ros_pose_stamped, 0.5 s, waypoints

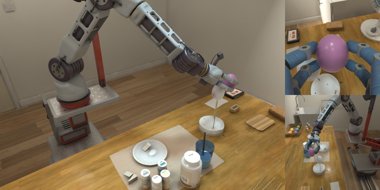R 814 542 1028, 20 82 -54, 97 -24 0, 43, tips 19 -30 146, 18 29 146, -18 29 146, -18 -30 146. Base. Camera 1319 -180 1460, -74 43 -51, 53 85 -5
pose: {position: {x: 0.8140, y: 0.5420, z: 1.0282}, orientation: {x: -0.691, y: -0.540, z: -0.379, w: 0.296}}
gripper: {position: 0.0431}
thumb: {thumb_x: 0.0189, thumb_y: -0.0297, thumb_z: 0.1460}
index: {index_x: 0.0184, index_y: 0.0294, index_z: 0.1463}
middle: {middle_x: -0.0184, middle_y: 0.0291, middle_z: 0.1461}
ring: {ring_x: -0.0184, ring_y: -0.0296, ring_z: 0.1462}
base: {forward: 0.0000, left: 0.0000, turn_left: 0.000}

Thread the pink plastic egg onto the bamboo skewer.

pose: {position: {x: 0.8136, y: 0.5425, z: 1.0268}, orientation: {x: -0.690, y: -0.539, z: -0.382, w: 0.296}}
gripper: {position: 0.0284}
thumb: {thumb_x: 0.0186, thumb_y: -0.0138, thumb_z: 0.1413}
index: {index_x: 0.0184, index_y: 0.0047, index_z: 0.1387}
middle: {middle_x: -0.0184, middle_y: 0.0054, middle_z: 0.1384}
ring: {ring_x: -0.0184, ring_y: -0.0045, ring_z: 0.1386}
base: {forward: 0.0000, left: 0.0004, turn_left: 0.000}
